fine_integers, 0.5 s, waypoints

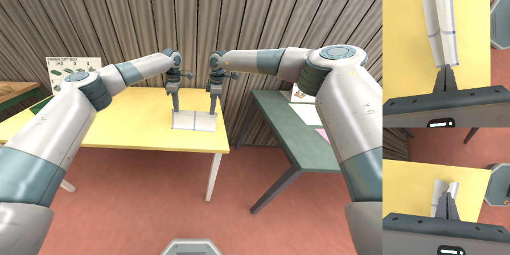R 723 -117 104, 0 0 -100, -99 12 0, 2. L 748 82 105, 0 0 -100, -99 12 0, 2. Base. Head 0 41. Camera 141 -1 508, 75 0 -66, 0 -100 0
72324,-11685,10396,-20885,23454,74,185,74764,8173,10479,20853,-23456,26,194,0,0,0,-21,7218

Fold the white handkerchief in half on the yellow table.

72561,-11709,13019,-20808,23548,-20,0,75009,8136,13141,20866,-23463,-71,267,-20,-16,-2,-48,7219
